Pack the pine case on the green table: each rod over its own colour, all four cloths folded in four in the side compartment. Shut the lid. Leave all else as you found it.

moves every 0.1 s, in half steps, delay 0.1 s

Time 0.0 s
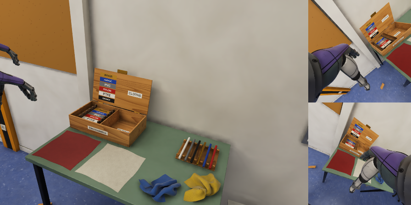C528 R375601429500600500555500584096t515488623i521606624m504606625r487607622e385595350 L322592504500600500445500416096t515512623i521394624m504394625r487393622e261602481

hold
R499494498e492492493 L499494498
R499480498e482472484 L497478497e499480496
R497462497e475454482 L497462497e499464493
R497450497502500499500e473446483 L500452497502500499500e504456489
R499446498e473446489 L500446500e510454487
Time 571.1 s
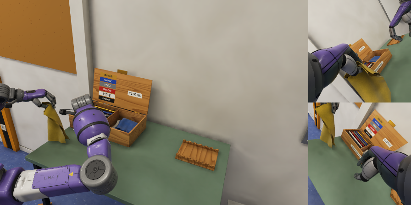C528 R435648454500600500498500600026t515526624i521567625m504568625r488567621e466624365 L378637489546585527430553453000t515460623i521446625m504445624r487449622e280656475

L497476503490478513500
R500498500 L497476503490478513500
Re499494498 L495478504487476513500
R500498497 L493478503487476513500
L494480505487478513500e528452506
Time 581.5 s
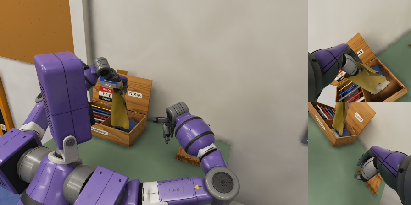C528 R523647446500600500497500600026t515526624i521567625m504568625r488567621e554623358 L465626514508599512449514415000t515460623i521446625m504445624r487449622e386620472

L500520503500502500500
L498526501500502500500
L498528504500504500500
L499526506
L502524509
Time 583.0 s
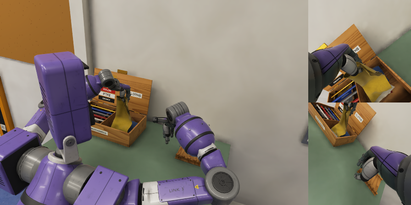C528 R523647446500600500497500600026t515526624i521567625m504568625r488567621e554623358 L469642524509599514448517416000t515460623i521446625m504445624r487449622e387630473

L508518517502498499500
L508518519503498500500
L507520518503496500500
L508520517503496497500
L508520517
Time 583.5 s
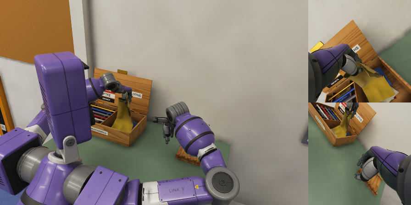C528 R523647446500600500497500600026t515526624i521567625m504568625r488567621e554623358 L471647529509598516451519415000t515460623i521446625m504445624r487449622e389632474

L507518518502498499500
L508518517
L506516513502498499500
L503512510502498499500
L502506506
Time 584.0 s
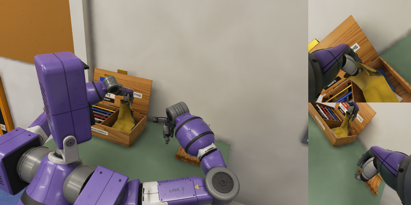C528 R523647446500600500497500600026t515526624i521567625m504568625r488567621e554623358 L473652533510598518452520414000t515460623i521446625m504445624r487449622e391635474

hold
hold
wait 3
L500502503
L499506508502498499500
L499512511
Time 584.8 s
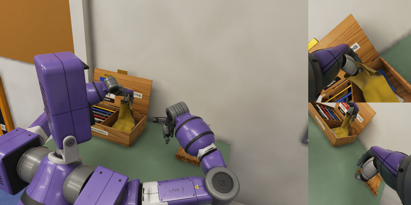C528 R523647446500600500497500600026t515526624i521567625m504568625r488567621e554623358 L473653534510598518453521414000t515460623i521446625m504445624r487449622e392635474

L498516514503498500500
L498518517504498499500
L500520516503498497500e494504499
L497520513503498497500
L493520508504498499500
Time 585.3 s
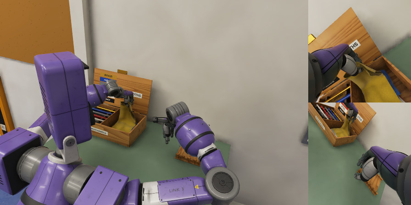C528 R523647446500600500497500600026t515526624i521567625m504568625r488567621e554623358 L473657538511597521455523414000t515460623i521446625m504445624r487449622e392637474

L490522500503498497500
L488520494503498497500
L488518489
L490516485502498499500
L489514483502498499500
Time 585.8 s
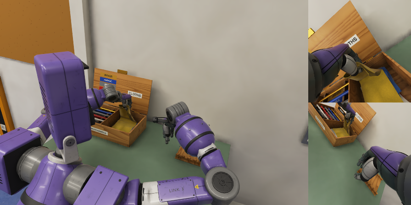C528 R523647446500600500497500600026t515526624i521567625m504568625r488567621e554623358 L470662537512596524456527414000t515460623i521446625m504445624r487449622e387641474

L489516483503500500500
L489516483504500499500
L491516482
L492516483502500499500
L492516483502502499500
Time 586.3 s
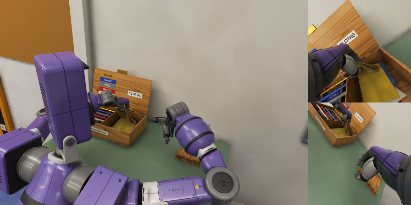C528 R523647446500600500497500600026t515526624i521567625m504568625r488567621e554623358 L467666533513596527457530415000t515460623i521446625m504445624r487449622e381644473

L492518483503500497500
L493516485503500497500
L493516485
L493518485503500500500
L494514487
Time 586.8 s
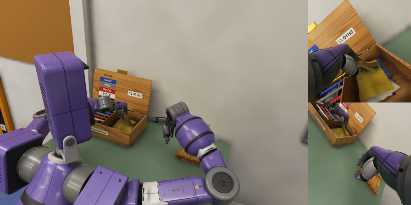C528 R523647446500600500497500600026t515526624i521567625m504568625r488567621e554623358 L465671528515595529457532416000t515460623i521446625m504445624r487449622e377648472

L495510491502500499500
hold
L499502498
hold
hold
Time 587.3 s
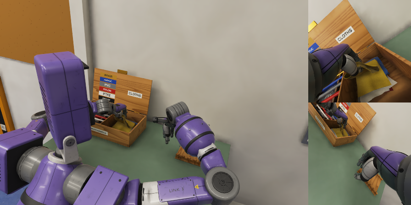C528 R523647446500600500497500600026t515526624i521567625m504568625r488567621e554623358 L465673527515594530458534416000t515460623i521446625m504445624r487449622e375649471

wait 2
L500502500502500499500
L502506499503500497500
L502512499504500499500
L500516497504500499500
L499516498505500496500
